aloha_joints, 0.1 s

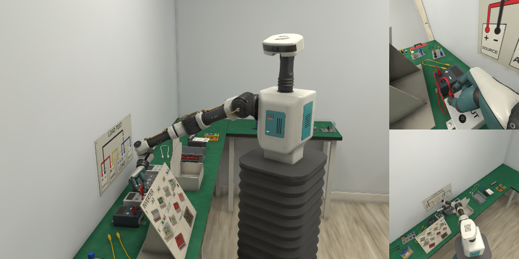R joints -9 66 44 144 -64 -46, 297 -590 103, 22 69 -69, 97 -26 5, 1, tips 14 35 125, 16 57 126, 6 45 64, -10 43 56, -22 42 51. Torso joints 452. Base. Camera 1381 632 920, -74 -60 -30, -63 78 -1
[-0.163, 1.146, 0.766, 2.521, -1.122, -0.800, 0.01, 0.014, 0.035, 0.125, 0.016, 0.057, 0.126, 0.006, 0.045, 0.064, -0.010, 0.043, 0.056, -0.022, 0.042, 0.051, 0.452, 0.000, 0.000, 0.000]

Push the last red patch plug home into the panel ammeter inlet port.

[-0.169, 1.147, 0.768, 2.531, -1.116, -0.814, 0.00, 0.015, 0.045, 0.122, 0.018, 0.047, 0.123, 0.006, 0.045, 0.063, -0.010, 0.043, 0.056, -0.021, 0.042, 0.052, 0.452, 0.000, 0.000, 0.000]
